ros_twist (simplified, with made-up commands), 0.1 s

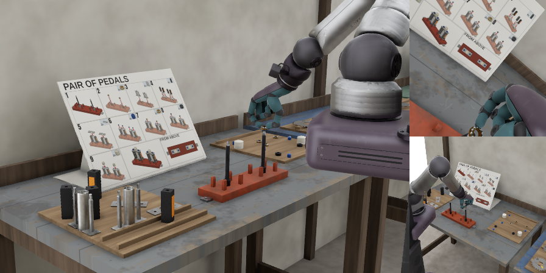R 344 -220 940, -1 1 -100, 95 -31 -1, 6, tips 18 31 107, 19 59 109, 6 45 63, -10 42 56, -22 42 51. Base. Camera -82 1117 1261, 40 -89 -24, -91 -41 1

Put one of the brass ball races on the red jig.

twist: {linear: {x: 0.006, y: -0.007, z: -0.012}, angular: {x: 0.00, y: 0.00, z: 0.00}}
gripper: {position: 0.000}
thumb: {thumb_x: 0.000, thumb_y: 0.000, thumb_z: 0.000}
index: {index_x: 0.000, index_y: 0.000, index_z: 0.000}
middle: {middle_x: 0.000, middle_y: 0.000, middle_z: 0.000}
ring: {ring_x: 0.000, ring_y: 0.000, ring_z: 0.000}
little: {little_x: 0.000, little_y: 0.000, little_z: 0.000}
cmd_vel: {linear: {x: 0.000, y: 0.000}, angular: {z: 0.00}}
